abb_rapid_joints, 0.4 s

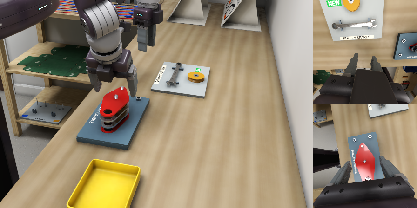R joints -12 26 49 83 54 30 48, 405 -21 107, -5 40 -91, 99 10 -1, 84. L joints 10 25 35 103 0 18 -18, 390 250 124, -1 0 -100, -14 -99 0, 40. Torso joints 858. Base. Camera 725 -704 517, -25 82 -52, 95 32 4
T_ROB_R: MoveAbsJ [-12.5,25.9,49.4,83.2,53.5,30.1,47.6], vmax, fine, tool0;
T_ROB_R: g_MoveTo 83.8;
T_ROB_L: MoveAbsJ [10.5,24.9,34.7,103.0,-0.2,17.9,-18.5], vmax, fine, tool0;
T_ROB_L: g_MoveTo 40.3;
Set_torso [858.5];
Set_base [0.0,0.0,0.0];

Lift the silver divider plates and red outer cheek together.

T_ROB_R: MoveAbsJ [-12.1,30.7,52.6,78.3,57.8,28.4,42.7], vmax, fine, tool0;
